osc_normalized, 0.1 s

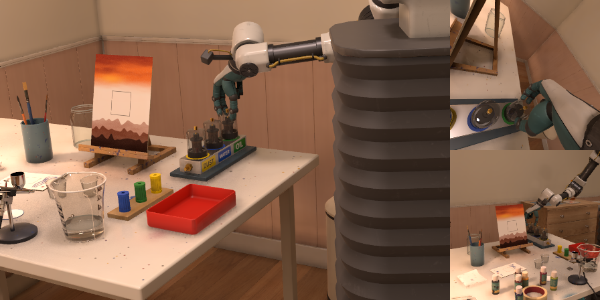R 390 -524 841, 0 0 -100, 53 -85 0, 39, tips 16 20 124, 24 75 125, 6 74 125, -10 40 63, -21 39 57. Base. Camera 205 1306 1338, 10 -95 -31, -99 -9 -6

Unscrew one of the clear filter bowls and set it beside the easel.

[0.000, 0.000, 0.000, 0.005, -0.002, 0.279, 0.48, 0.000, 0.000, 0.000, 0.001, -0.006, -0.001, 0.000, 0.000, 0.000, 0.000, 0.000, 0.000, -0.001, 0.006, -0.007, 0.000, 0.000, 0.000]
